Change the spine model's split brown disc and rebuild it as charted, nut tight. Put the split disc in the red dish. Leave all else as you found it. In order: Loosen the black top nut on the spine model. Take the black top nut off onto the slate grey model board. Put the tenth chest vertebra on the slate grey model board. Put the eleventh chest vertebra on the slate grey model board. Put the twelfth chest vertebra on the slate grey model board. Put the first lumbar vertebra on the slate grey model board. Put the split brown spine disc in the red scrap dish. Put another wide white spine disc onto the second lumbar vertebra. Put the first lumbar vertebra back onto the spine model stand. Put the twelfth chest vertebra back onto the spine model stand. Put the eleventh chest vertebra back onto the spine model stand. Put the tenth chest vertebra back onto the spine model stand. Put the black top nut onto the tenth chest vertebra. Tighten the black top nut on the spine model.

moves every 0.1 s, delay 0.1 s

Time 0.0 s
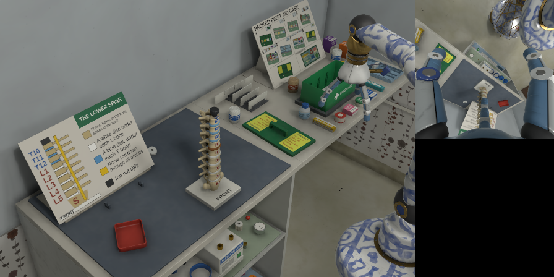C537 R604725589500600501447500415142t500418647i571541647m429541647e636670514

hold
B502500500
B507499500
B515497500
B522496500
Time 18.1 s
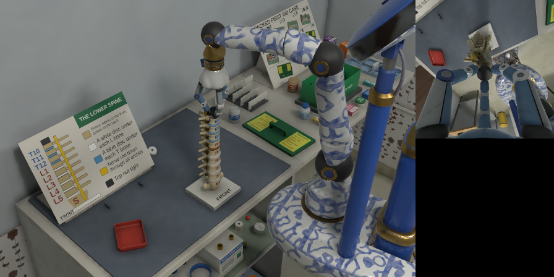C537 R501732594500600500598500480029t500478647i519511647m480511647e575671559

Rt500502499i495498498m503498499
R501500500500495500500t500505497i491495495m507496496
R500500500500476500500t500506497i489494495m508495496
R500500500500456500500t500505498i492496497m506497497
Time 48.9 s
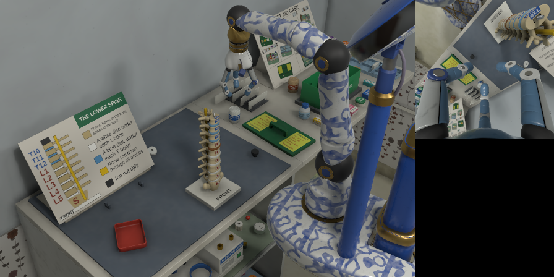C537 R519730616500600501411500545050t500468646i529516646m471517646e579671562

R467495459499515501500
R468498460500514501500
R474499466500512500500
R480500474499509500500
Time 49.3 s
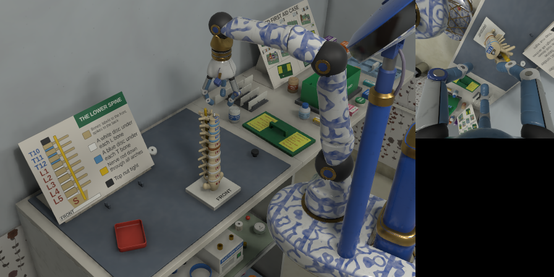C537 R507728601500600501421500562050t500468646i529516646m471517646e577671559

R489500487
R497500495
hold
hold
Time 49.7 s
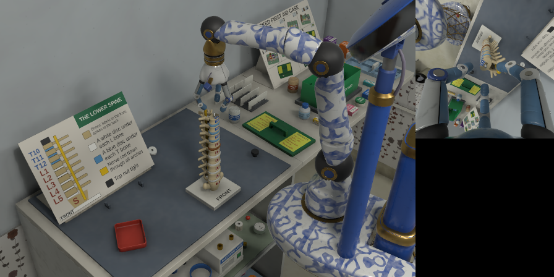C537 R502728593500600500427500568050t500468646i529516646m471517646e575671559

R500500501500501500500
hold
R500504500
R500513500
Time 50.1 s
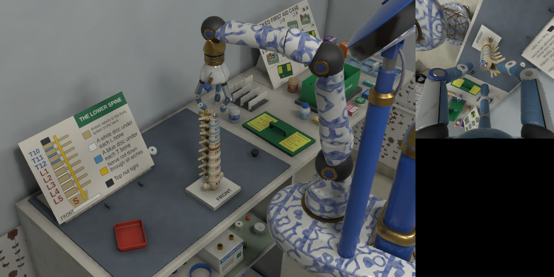C537 R502728594500600500427500569050t500468646i529516646m471517646e575671559

R499519500
R500521500
R500519500t500504500i496498500m504498500
R500516500
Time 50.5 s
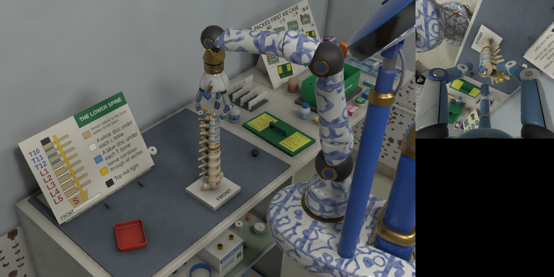C537 R502736594500600500427500569050t500468646i529516646m471516646e575671559

R500511500t500504500m504498500
Rt500504500i497498500m504498500
Ri497498500m504498500
Rt500504500i497498500m504498500
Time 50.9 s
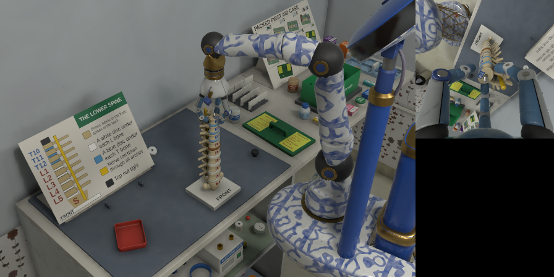C537 R502740594500600500427500569039t500473646i524514646m476514646e575671559

Rt500504500i497498500m504497500
R500500500t500504501i497498501m499500500
Rt500504501i501500501m499500500
Rt500504500i501501500
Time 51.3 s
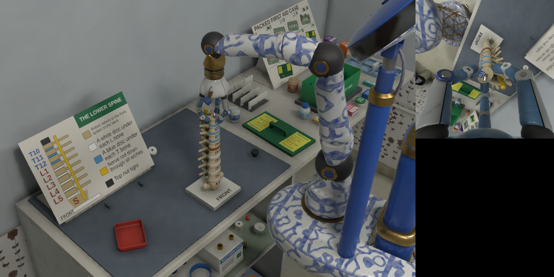C537 R501740594500600500427500569033t500478647i522513647m477513647e575671559

Rt500506500
R500496500t500506500
R500483500t500501499i497498499m503498499
R500471501t500503497i492495497m508496497
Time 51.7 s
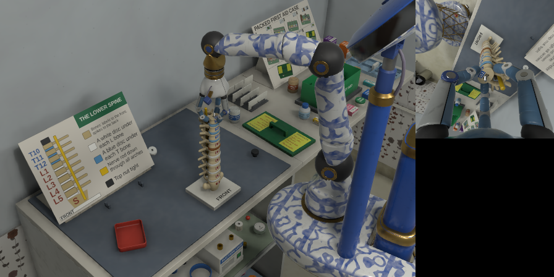C537 R502738594500600500427500569032t500482648i523514647m477513647e575671559

R500468501t500507496i488493496m512493495
R500473500t500508496i488494495m512493495
R500485500
R500495500i490495496
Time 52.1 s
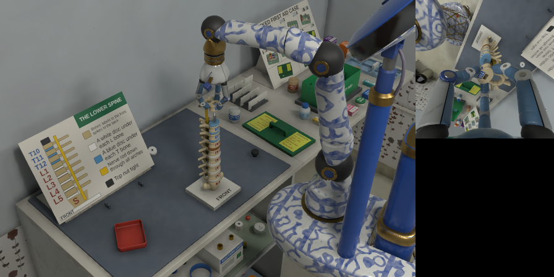C537 R502726594500600500427500569028t500482646i521512646m478512646e575671559

hold
Ri490494496
R497500497
R487500490
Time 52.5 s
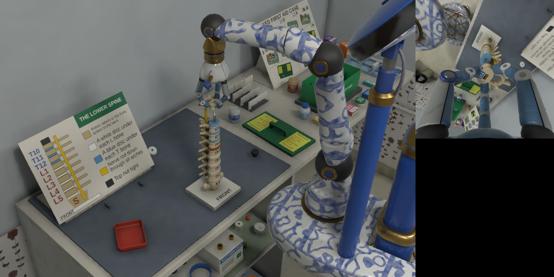C537 R502726594500600500427500569028t500482646i521512646m478512646e575671559

R475500481
R464502473
R458506469
R457514468
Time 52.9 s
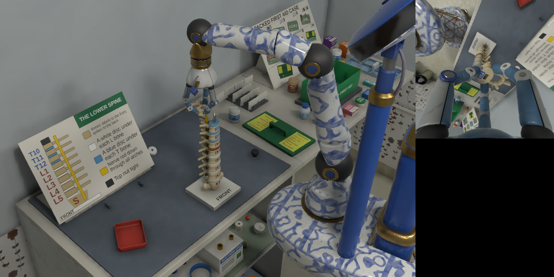C537 R490727585501600500427501569028t500482646i521512646m478512646e568673560

R461524471
R468535475500500501500
R476544481
R485550488
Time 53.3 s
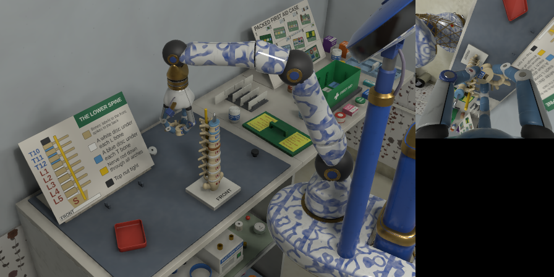C537 R475738573501600500427501569028t500482646i521512646m478512646e555677560

R492554495
R497556498
R500556500e491505498
R501556501
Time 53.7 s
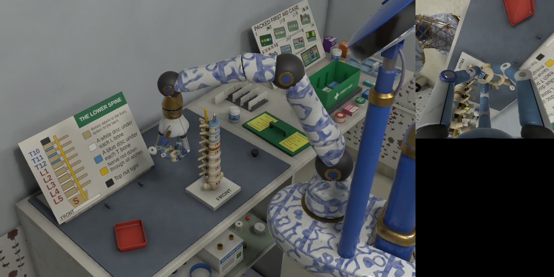C537 R471761570501600500427501569028t500482646i521512646m478512646e550680561

R502557501
R501556501
R501555500
R501556500
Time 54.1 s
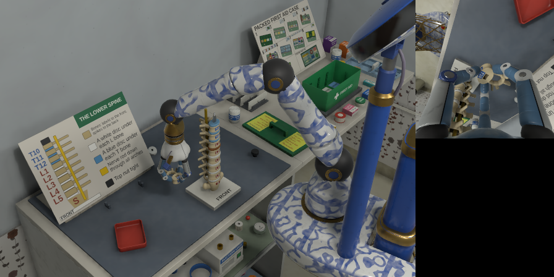C537 R471785571501600500427501569028t500482646i521512646m478512646e543684561

R502555500
R501552501
R501545501
R501531501i489495496m510493495
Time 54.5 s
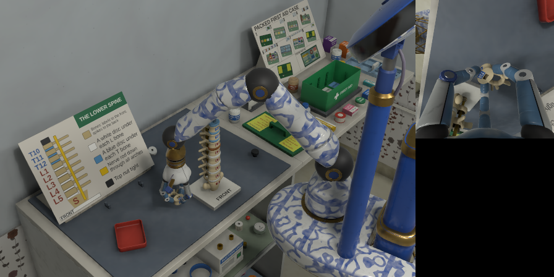C537 R471806570501600500427501569028t500482646i521512646m478512646e534692563

R501519500
R500513500
R500510500
hold
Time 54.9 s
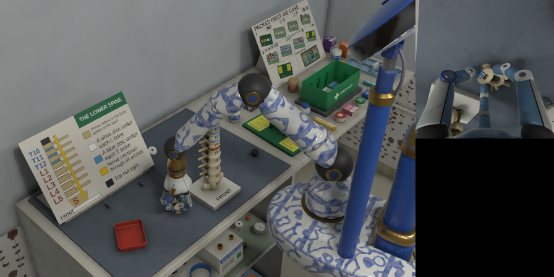C537 R471817571500600500427500569028t500482646i520513646m478511646e529697563

Ri492494497m511494496
R500502500
hold
Rt500505498i495496498m508497498
Rt500501500i499499500m502499500
Rt500499500i501500500m499500500
Rt500499500i501501500m499500500
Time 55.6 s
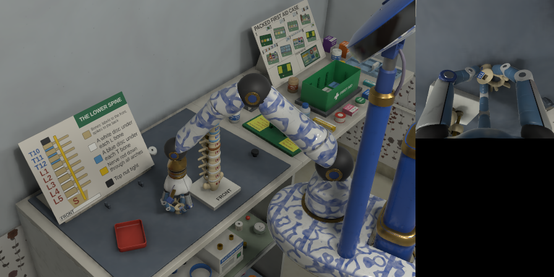C537 R471817571500600500427500569029t500481646i520513646m478511646e529697563

Rt500498500i502501500m498501500
Rt500498500i502501500m498501500
Rt500490500i506503500m494504500
Rt500489500i507503500m494505500
